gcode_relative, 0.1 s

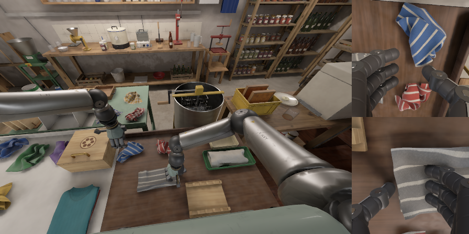R 369 -31 18, 0 3 -100, -10 99 3, 41, tips 0 -30 145, 23 28 147, 0 28 146, -23 28 147. L 529 259 190, -1 0 -100, 100 0 -1, 32, tips 0 26 145, 23 -24 147, 0 -24 147, -23 -24 147. Base. Camera 135 -7 781, 68 -8 -73, -11 -99 0

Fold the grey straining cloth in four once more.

T1 G91 G1 X0.0 Y0.0 Z0.0 A0.0 B0.0 C0.0 S41.4
T2 G91 G1 X0.6 Y-0.1 Z0.2 A0.0 B0.0 C0.0 S31.9
